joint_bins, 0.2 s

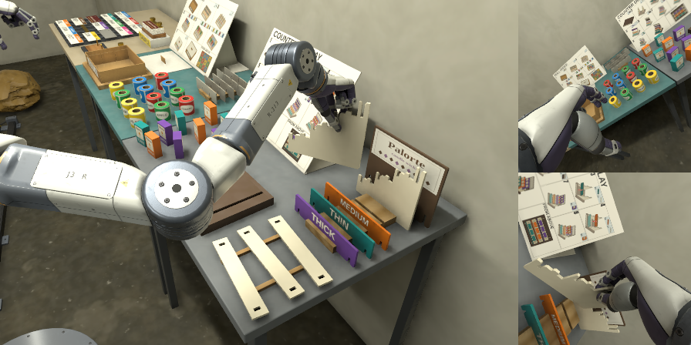R joints 69 60 -46 74 54 -66 -9, 680 -546 224, 18 -38 -91, 98 15 13, 0, tips 14 39 125, 24 54 126, 6 55 125, -10 43 56, -22 42 51. L joints 95 92 -74 114 97 -62 2, 483 395 273, 16 -7 -98, -91 37 -18, 76, tips 15 -1 125, 24 -92 125, 6 -92 125, -10 -40 66, -21 -39 59. Torso joints 651. Base. Camera -48 -876 664, 65 48 -59, 60 -80 0

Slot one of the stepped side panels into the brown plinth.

125 130 132 146 146 124 115 0 128 128 128 128 128 128 128 128 128 128 128 128 128 128 128 128 128 128 128 128 128 128 202 128 128 128 128 128 128 128 128 128 128 128 128 128 128 128 128 128 128 128
